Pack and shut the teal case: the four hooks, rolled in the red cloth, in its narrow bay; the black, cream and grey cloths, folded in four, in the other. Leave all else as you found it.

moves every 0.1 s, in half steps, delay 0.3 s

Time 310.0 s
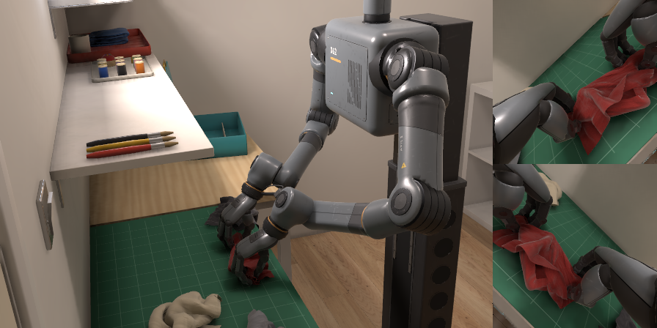C522 R482699586500600500409500458017t518534623i525568625m506568624r486563621e553642673 L492702547500600500600500509007t516460621i525440623m506435624r486442621e575627485

Ri500494499 Lt503483493i499512495m500509497r500501500
L501504498
R500500500 L503502499
R500496500 L503498499i499512496
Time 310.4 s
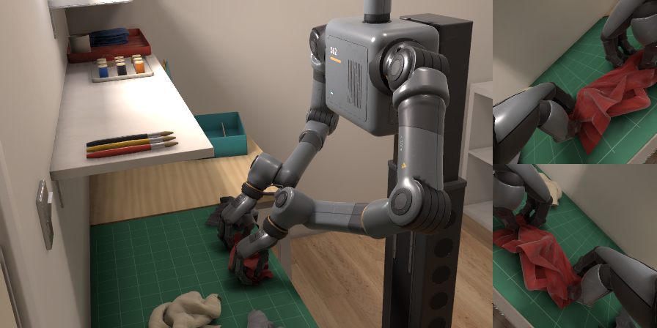C522 R482699586500600500409500458016t517534623i525568625m506567624r486562621e553642673 L492702547500600500600500509007t516461621i525440624m506436624r486442621e575627485

R497494501 L501494498
R497492501t500504499m500499500r500499500 L501490498t503487495i499510497m500507498
R499490502 L500490500t502490497i499508497m500506498r500501500
R500488500t500503499i500497499 L500490500t502490497i499509497
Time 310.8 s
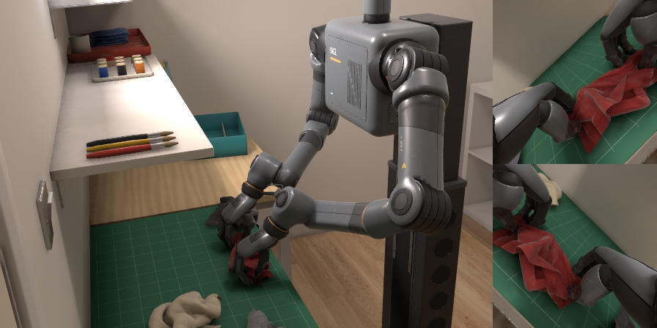C522 R482699586501600500409501458015t517535623i525566625m506567624r486562621e553642673 L492701547500600500600500509006t516461621i525440624m506436624r487443621e575627485

R500486500t500504499m500499499r500499500 L501486498t502492498
R497484501t500504499i500497499m500498499 L501484498t501498500i500504499m500502500r500501500
R497484501t500504499 L500484500e494490491
R498482499t501504499i500498500 L500482500t501497499
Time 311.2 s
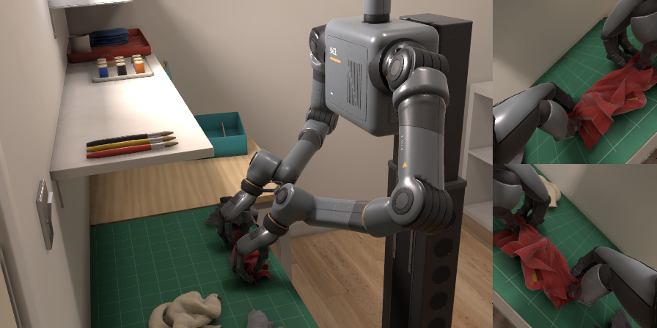C522 R482696587500600500409500458009t517538622i525561624m506566624r486561621e553641673 L493699547500600500600500509001t517458621i525442624m506440623r487443621e575626484

R500480500t501504499i500498500m500499500 L500478500t501496499i500505499r500501500
R499480502t501504498i500497499m500498500r500499500 L501478498m500502500
R499480502t500505498i500496499m500498500 L501480498t501495499
R500480500t500506498i500495499m500498500r500499500 L501482498m500502499r500501500
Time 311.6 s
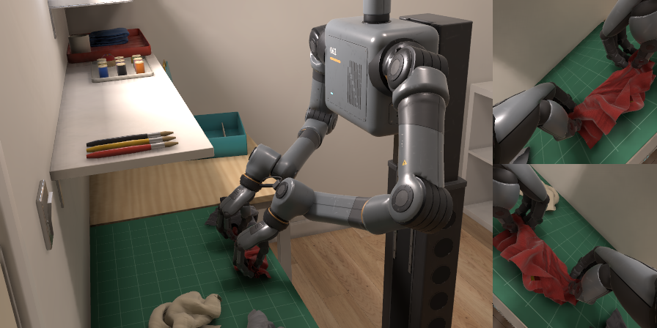C522 R482692586500600500409500458002t518543621i525559623m506564623r486560621e552641673 L493695547500600500600500509002t517459621i525442624m506440624r487444621e574625482

R500484500m500498500e491496506 L500482500t501494498i500506498m500502499
R497486501t501507498i500494498r500499500e491496506 L500486500r500501500
R498488499m500498500r500498500 L500488500
R500492500t502508497i499493497m500498499 L500492500
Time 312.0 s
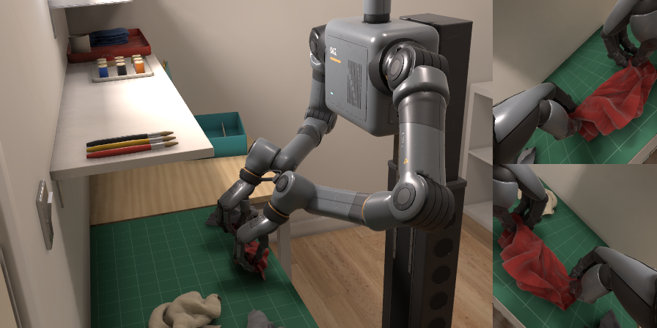C522 R482688587500600500409500458000t517545620i525559624m506562623r486559621e552641674 L493691547500600500600500509001t517459622i524442624m506441624r487445621e575623481

Ri499492497m500498499
Rt502509496i499491497
hold
Rt502510496m500499500
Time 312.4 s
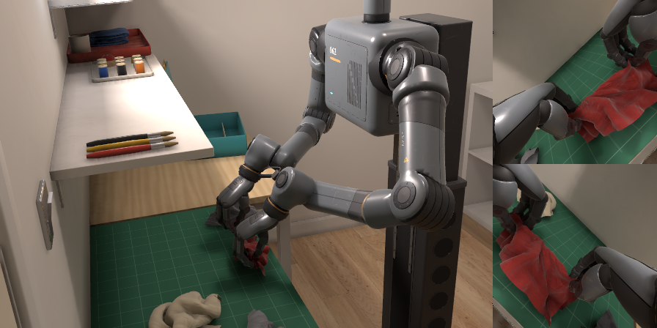C522 R481686587500600500409500458000t517546620i525559624m506560623r487557621e551641675 L493689547500600500600500509000t517459622i524442624m506442624r487446621e574622480

hold
Ri499490497
Rt502511496m500498500r500499500
Rt502511495i499489496
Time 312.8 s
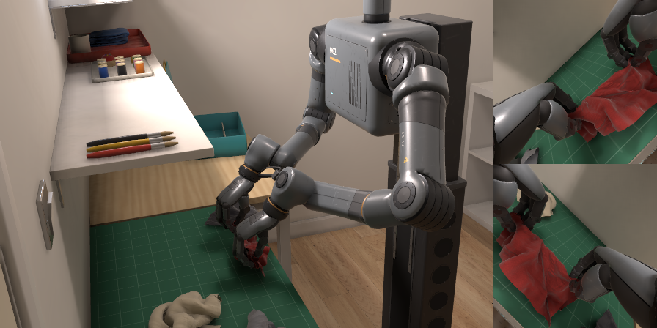C522 R481686587500600500409500458000t517546620i525560624m506559623r487557621e551641675 L493689547500600500600500509000t517459622i524442624m506442624r487446621e574622480

Rt502512495m500498499
Rt502513495i499488496m500497499r500499500
R500500500499500502500t502513494i499487496
R502498501496500507500t503514494 L501498498500502507500
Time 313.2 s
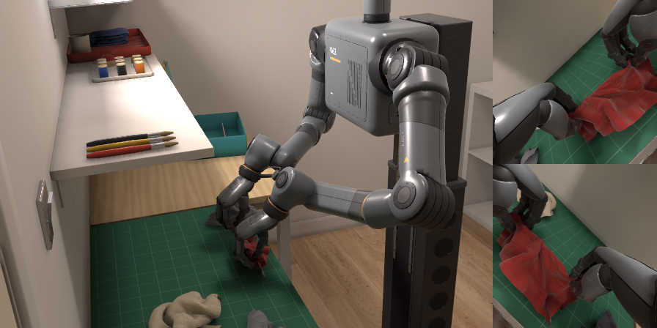C522 R481686587500600500409500458000t517546621i525560624m506558623r487556621e551641675 L493689547500600500600500509000t517459622i524442624m506442624r487446621e574622480

R503496502495500511500t503515493i499486495m500496498r500499500 L503494499499502512500
R504494501493498514500t503516493 L504494501499500516500
R503494499492498519500i499485494r500499500 L503492502498500521500
R502494501490500522500t503517492 L503492499499500523500
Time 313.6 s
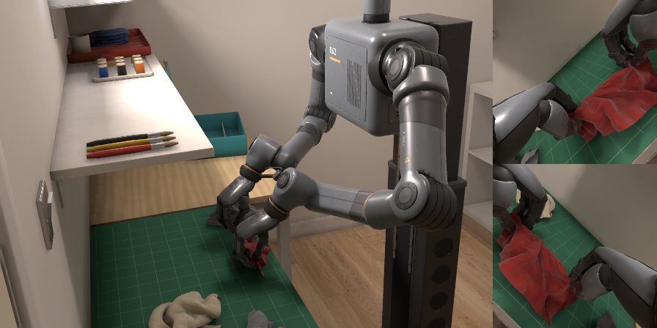C522 R481686587497600498409497458000t517546621i525559625m506558623r487555621e552640675 L493689546497600500600503509000t517459622i524442624m506442624r487446621e575622480

R503492502487500523500m500495498 L503492499499502526500
R503492502488498525500 L504492501498502528500e526502501
R503492502488498525500 L504492501498500528500
R502492501487498527500 L504492501500500529500
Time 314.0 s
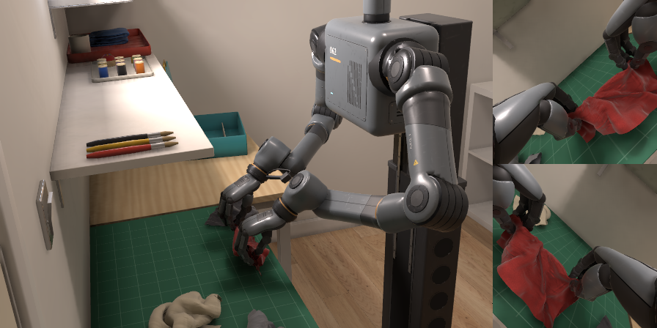C522 R481684587483598491411480458000t517547621i525559625m506558623r487554621e558639678 L493687546481598498598519508000t517459622i524442624m506442624r487446621e581624481

R502492501487500527500 L503492499500502529500
R502492501486500524500 L504494498498502528500t501494498m500502499
R502492501487498523500 L506494499498500525500
R502492501490498522500 L503494502499500523500
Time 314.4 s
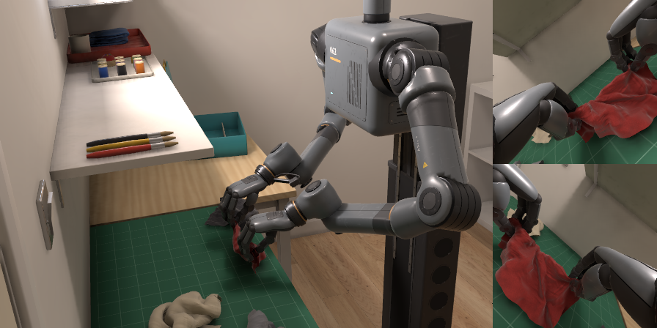C522 R481682587464591482418460459000t516547621i525559625m506558623r487554621e568637679 L493685547460592498592540507000t517459622i524442624m506442624r487446621e587625481

R502496501492500519500 L502496501498502521500
R502498501493500514500 L500496500499502516500
R500496500493498510500e485496519 L500498500501500510500
hold
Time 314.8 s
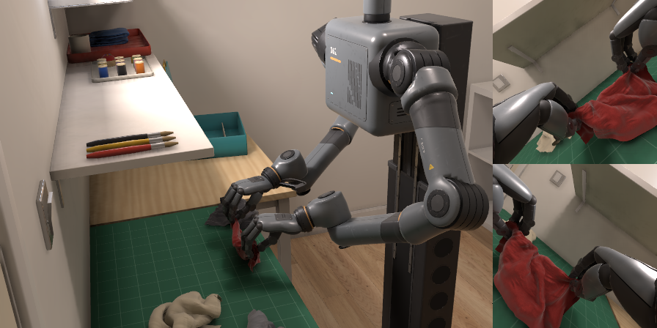C522 R482680587450583475426444462000t516547621i525559625m506558623r487554621e580636675 L494683547444583497583556505000t517459622i524442624m506442624r487446621e591626482

hold
hold
hold
hold
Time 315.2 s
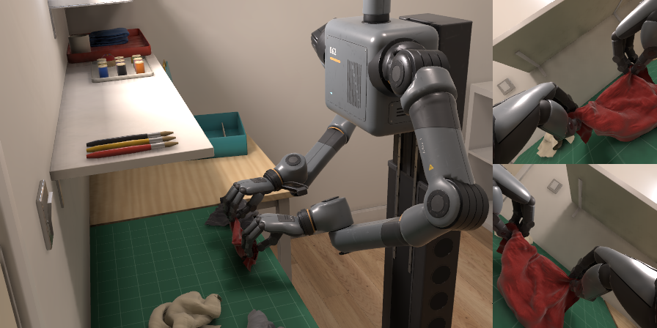C522 R482680587446579472430439464000t516547621i525559625m506558623r487554621e579635677 L493683547439579497579561505000t517459622i524442624m506442624r487446621e591626483

hold
R496500499501500498500t503516492 L496502499499500497500t501495498e491498496
R491502499503500495500t503515493i499486495m500496498 L494504498501500496500t501496499i500505499m500502500
R488506497504502493500t503514494 L489504498500500493500
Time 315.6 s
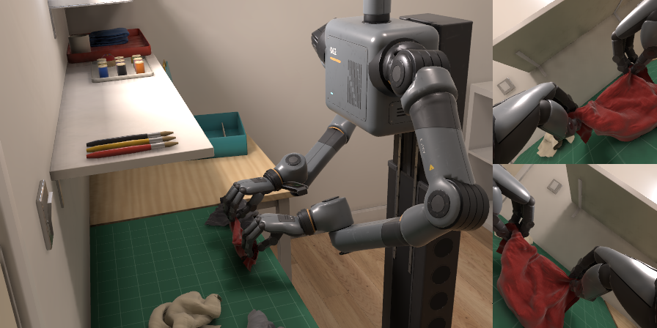C522 R482680587446579472430439464000t516547621i525559625m506558623r487554621e579635677 L493683547439579497579561505000t517459622i524442624m506442624r487446621e591626483

R484506494504502491500t503513494i499487495m500496499 L488506497499500490500t501496499
R482504495505502489500e511512459 L485508497501500488500r500501500
R480506494506500487500e495512472 L483510496502500487500
R478510493508500488500t503513495 L482512495502498487500
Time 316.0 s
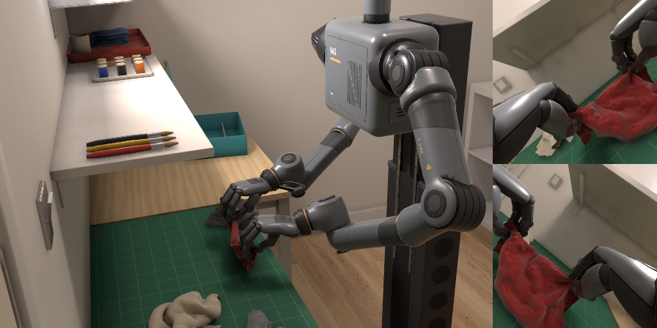C522 R480681587448582474427442463000t516546621i525559625m506558623r487554621e581637673 L492684546442582497582558505001t516460622i524443625m506442624r487446621e590626482

R480512494508500488500i499488496 L481512497500498486500
R481512497507500486500t503512495r500499500 L482512498500500486500
R481512497507502486500 L485512497500500486500t501494498i500505498m500502499
R482512495509502487500t502513494i499487495 L486512496500498486500t501495499i500504498
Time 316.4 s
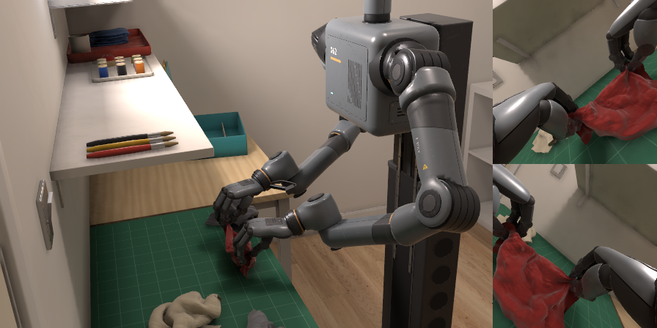C522 R475682585455587478422450461000t517546621i525559625m506558624r487554621e579640667 L488686545451587497587549506001t516460622i524443625m506442624r487447621e587626483

R484510494508500488500 L486512496502498487500
R484512494506500487500 L486512496502500487500
R485514497506502487500 L488514497500500486500
R485516497507502486500 L489516498501500484500
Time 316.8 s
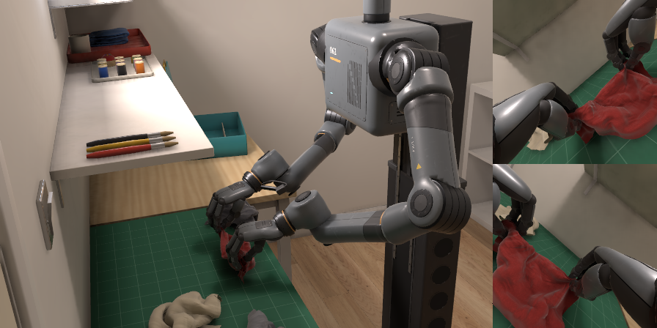C522 R471685584465592483418461459000t516547621i525559625m506558624r487554621e568642670 L485689544461592497592539507001t516460622i524443624m506442624r487447621e583627483

R485520497507500486500e455504499 L487518498501500484500
R485520497507500486500 L487518498501498484500
R486520496507502486500 L488518497501498484500
R486520496507502486500 L489518498501500484500i500505499
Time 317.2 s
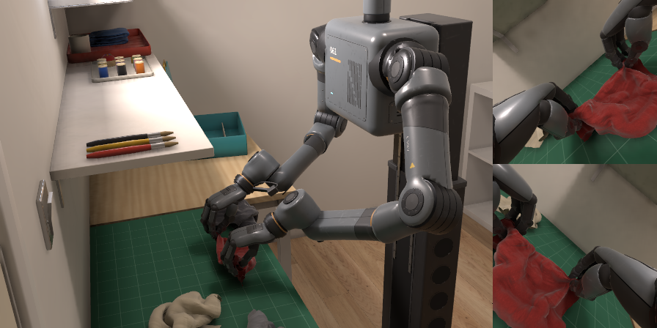C522 R468689583474596487414471458000t516547621i525559625m506558624r487553621e559643670 L483693544472596498596528507001t516460622i524443624m506442624r487447621e579627484

R488520497507500486500 L489516498500500486500
R491516496505500489500 L492514497499500487500t501494498r500501500
R492514497504500491500 L493510500501500488500i500505498m500503499
R494510498503500492500 L496508499t501493498
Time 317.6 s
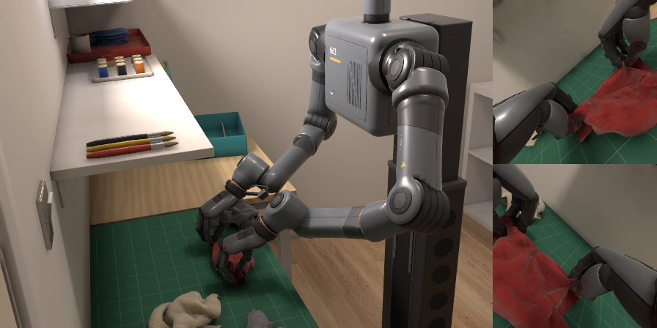C522 R465694583485599493411483458000t516547621i525559625m506558624r487553621e551644668 L480697543484599499598516508000t516460622i524443624m506442624r487447621e574627484

R496506499503500495500t502512495 L497506498501498496500
R497504501t502507497i499490497m500497499r500501500 Lt501496499i500504499m500502500r500499500
Rt501496501i500496499m500499500r500504500 L500500500t501502500i500499500m500499500r500495500
Rt500489502i500500499m500501500r499506500 Lt501506501i500497500m500498500r499493500
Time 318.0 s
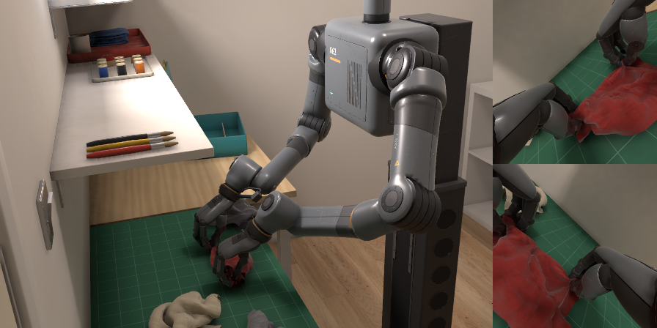C522 R464697582492600496410491457000t516547621i525559625m506558624r487553621e546644666 L479699543491600499599509509000t516459622i524444624m506442624r487448621e570626485

Rt500488502m500502500 Lt500507501
Rt500489502i500502500m500502501
Rt500494501i500503501m500502501r500503500 Lt500504500i500497500m500498500r500497500
Rm500502500 Lm500498500r500497500
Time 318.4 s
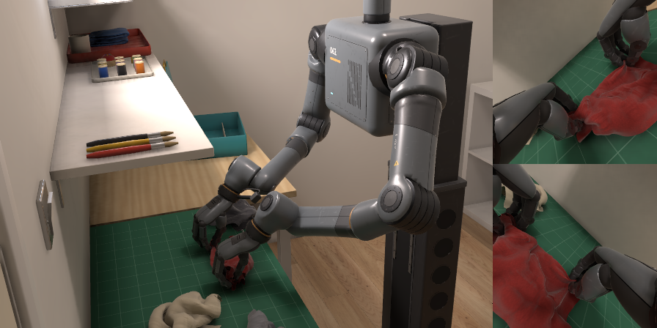C522 R464697582492600497410492457002t517540623i524558624m506558624r486558621e545644665 L479700543491600499599509509005t517463623i524442624m506441624r486442621e570626485

Ri500502500m500502500r500502500
hold
Rt500499500i500502500m500502500r500502500 Lt500503500i500497500m500497500r500498500
Rt500498500i500502500m500502500r500503500 Lr500498500
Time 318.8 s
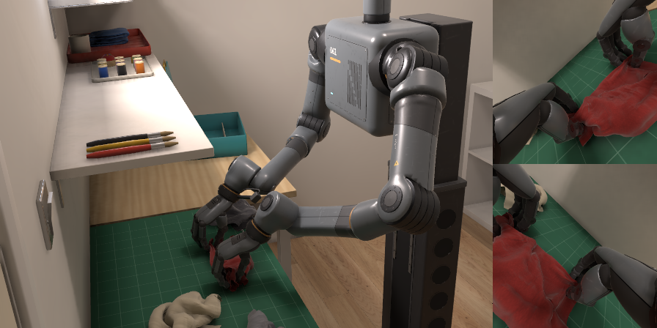C522 R464697582492600497410492457012t517532624i525561625m506561624r486561621e545644665 L479700543491600499599509509013t517468623i525439624m506439624r486439621e570626485

Ri500502500m500502500r500502500 Lm500498500
Rt500498500
Rt500498500i500502500m500502500r500501500 Lt500502500i500498500m500498500r500497500
Rt500497500i500503500m500502500r500502500
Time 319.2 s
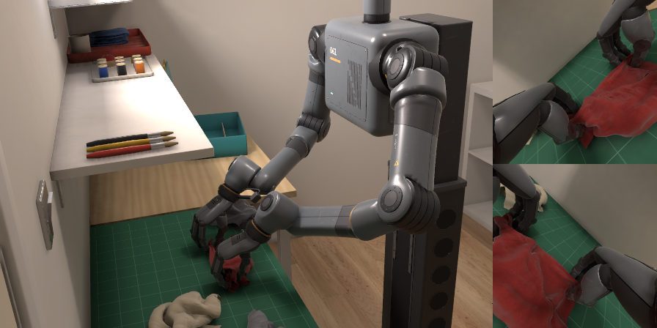C522 R464697582492600497410492457016t516531624i525563625m506563624r486564621e545644665 L479700543491600499599509509018t517470623i525436624m506436624r486436621e570626485

Ri500502500m500502500r500502500
hold
Rt500498500i500501500m500502500r500502500 Lt500503500i500497500m500497500r500498500
Ri500502500m500502500r500503500
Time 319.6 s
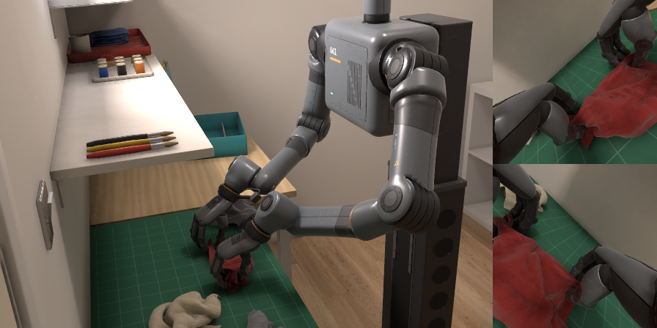C522 R464697582492600497410492457021t516528624i525566625m506565625r486565621e545644665 L479700543491600499599509509021t517472623i525434624m506434625r486434621e570626485

Rm500502500 Lm500498500
Rt501499500r500501500
Rt501498500i500502500m500502500r500501500 Lt500502500i500498500m500498500r500497500
Rt500497500i500503500m500503500r500502500
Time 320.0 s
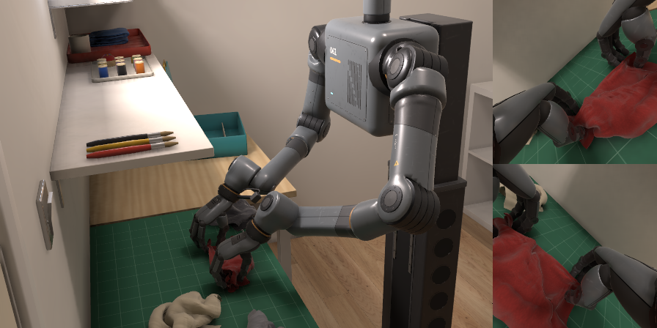C522 R464697582492600497410492457025t516526624i525567625m506567625r486568621e545644665 L479700543491600499599509509027t517474623i525432624m506432625r486432621e570626485

Rm500502500
hold
Rt500498500i500501500m500501500r500502500 Lt500503500i500497500m500497500r500498500
Rt500497500i500502500m500502500r500503500
Rm500502500r500502500 Lm500498500
hold
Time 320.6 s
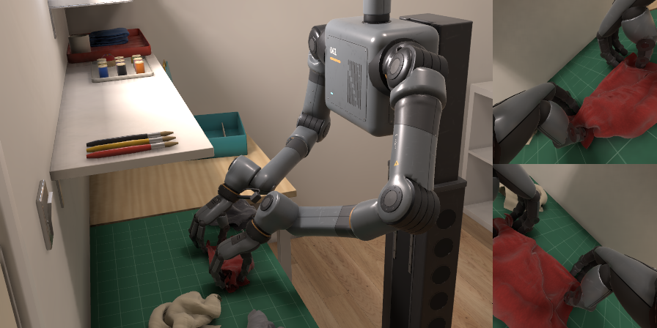C522 R464697582492600497410492457031t517523624i526571625m506570625r485571621e545644665 L479700543491600499599509509031t517476623i526430624m506430625r485429621e570626485

Rt500498500i500502500m500502500r500501500 Lt500503501i500498501m500498500r500498500
Rt500498500i500503500m500503500r500502500
Ri500502500r500502500 Lt500502500
hold
Rt500498500i500501500m500501500r500502500 Lt500501500i500499500m500499500r500498500
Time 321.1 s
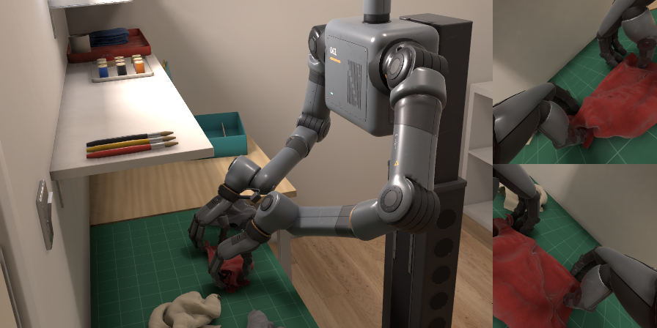C522 R464697582492600497410492457037t517520624i526573625m506573625r485573621e545644665 L479700543491600499599509509038t516480624i526426625m506426625r485426621e570626485

R502494501 L500494500
R503488502t500498500i500502500m500501500 L500488500500502500500t500502500i500498500m500498500r500498500
R505478503m500501500r500501500 L503478499499502497500
R504470505499498497500t500498500i500502500m500502500r500502500 L504470498499502497500m500498500r500499500e494482484
R506466506 L504464498t501501500i500499500r500499500e495478482
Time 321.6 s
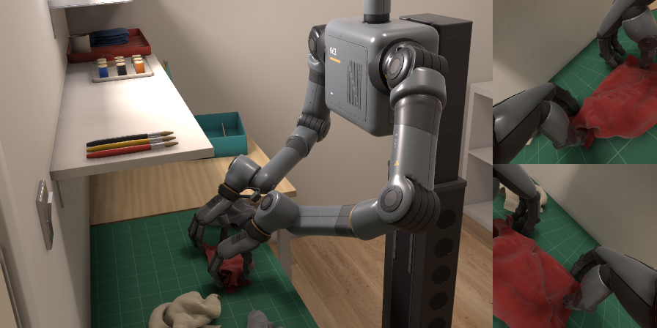C522 R464696582492600497410492457041t516518624i526576625m506576625r485576621e545644665 L479699543491600499599509509042t516482624i526424625m506424625r485424621e570626485

R506462506502498497500t500498500i500502500m500502500r500502500 L504462498499502497500t501502500i500498500m500498500r500498500
R506462506502496497500e487492516 L506462499499504497500
R506464506t500498500i500502500m500502500r500502500e487494516 L504464498t500502500i500498500m500498500r500498500
R505470503501498498500 L503470499501502498500t500502500r500498500
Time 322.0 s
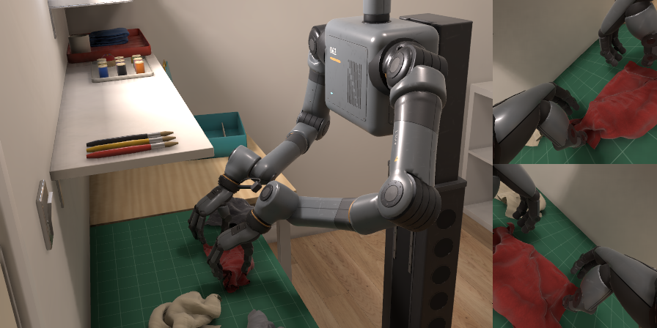C522 R465689583494600496410493456045t516516624i526578625m506578625r485578621e545643668 L480692542493600499599507508045t517484624i526423625m506422625r485423621e569623482

R503476502 L503476499
R502486501 L503486499
hold
L500500500
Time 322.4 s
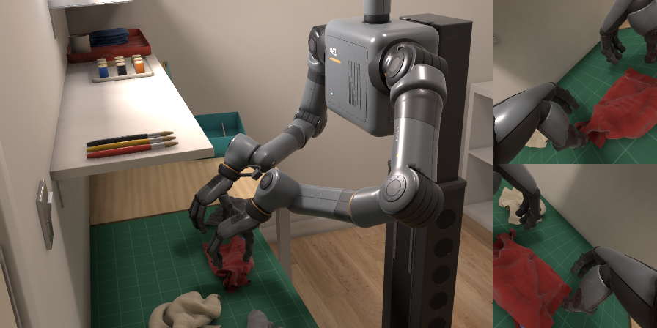C522 R466682585495600498411494454049t516514624i527579625m506580625r484580621e543642670 L481685542494600500600506506049t517486624i526421625m506420625r484420621e569619479

hold
R502500501t501501500r500498500
R507504504t501506500i500498500m500498500
R513508509501502498500t500503500
R520510513501504498500t500503500r500497500
R523514516500504500500t500508498i500494499m500497499r500496500
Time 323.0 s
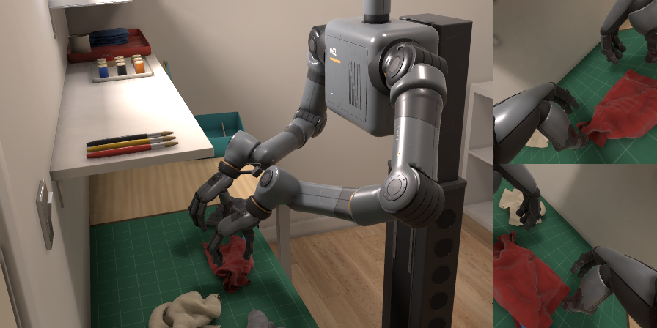C522 R467681585495600498411495454049t517515624i527579625m506580625r485579621e543642671 L481684542494600500600506506050t517486624i526421625m506420625r484420621e569619478

R525518517500506500500t500502500i500495500m500495500r500496500
R527520518501506498500t500504500i500498500m500498500r500495500
R526520515501504498500t500499500i500499500m500499500r500498500
R520522513t500503500i500496500m500495500r500496500
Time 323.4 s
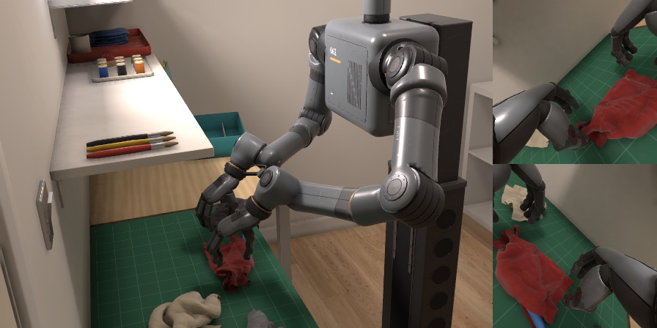C522 R471684588496600498410495457038t517522623i526575624m506577624r485575621e547641673 L481684542494600500600506506050t517486624i526421625m506420625r484420621e569619478

R515522510500502500500m500495500
R512522508500502500500i500496500m500495500
R505524503t500505500m500499500
R500524500t500501500m500499500
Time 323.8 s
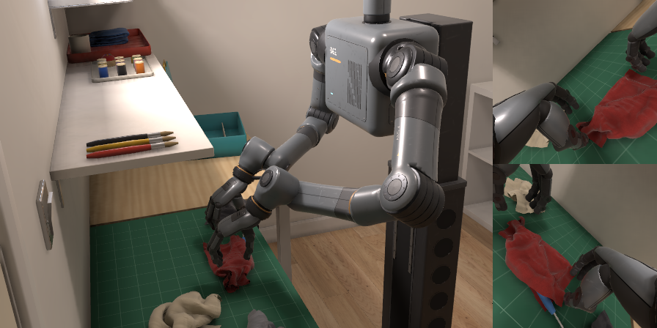C522 R476689591496600499409496459033t517523623i526572624m506572625r485571621e553641675 L481684542494600500600506506050t517486624i526421625m506420625r484420621e569619478

R500526500
R500526500t500498500
R500522500
R500514500
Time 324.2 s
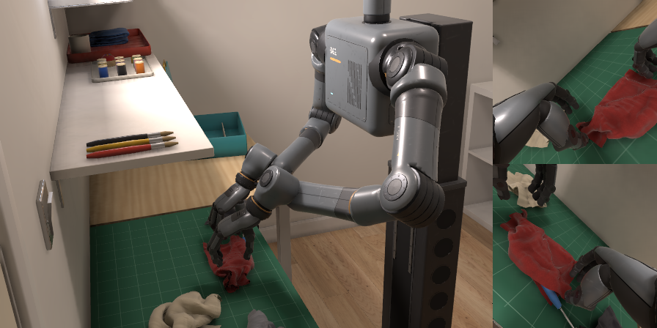C522 R477694592496600499408496460026t517526623i526569624m506569624r485570621e556641674 L481684542494600500600506506050t517486624i526421625m506420625r484420621e569619478

R498506499
hold
R499500502
Rt500502500i500498500m500498500r500497500
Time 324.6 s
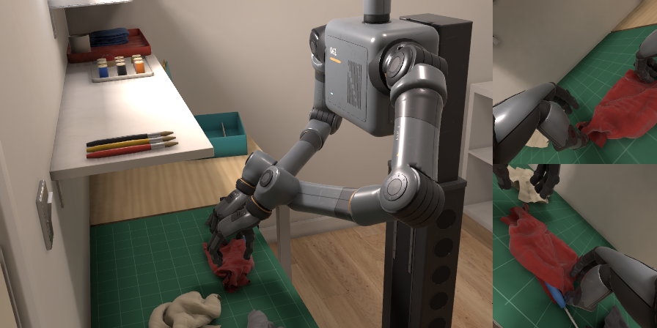C522 R477698592497600499408496460028t517525623i526569624m506569624r485570621e556641674 L481684542494600500600506506050t517486624i526421625m506420625r484420621e569619478

Rt500503500i500499500m500499500r501494500
Rt501509498i500496499m500498499
Rt500502500i500499500m500499500r500498500
Rt500505499i500497500m500498500r500498500
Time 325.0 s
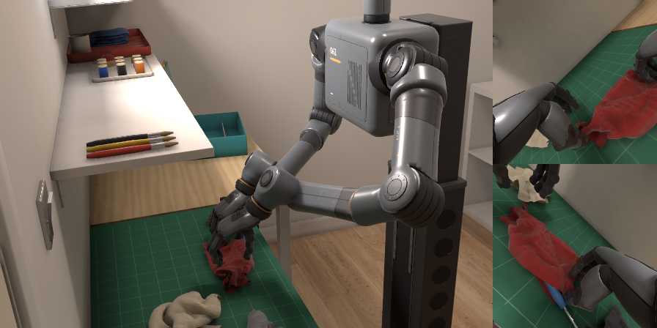C522 R477698592497600499408496460026t517525623i525568624m506568624r486568621e556641674 L481684542494600500600506506050t517486624i526421625m506420625r484420621e569619478

Rt499499501m500497501r500501500
Rt500504500m500499500r500498500
Rt500498501m500499500r500501500
Rt500503500i500498500m500498500r500496500
Rt500500501i500499500r500499500
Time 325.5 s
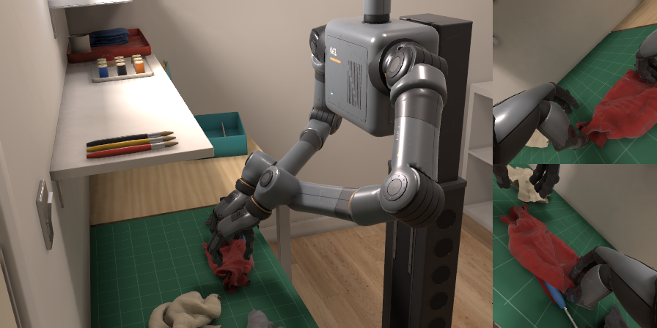C522 R477698592497600499408496460018t517531623i525565624m506566624r486564621e556641674 L481684542494600500600506506050t517486624i526421625m506420625r484420621e569619478

Rt500503499m500499500r500496500
Rt501510497i500496499m500497499r500497500
Rt500501500i500499500m500497500r500499500
Ri500501500m500499500r500498500
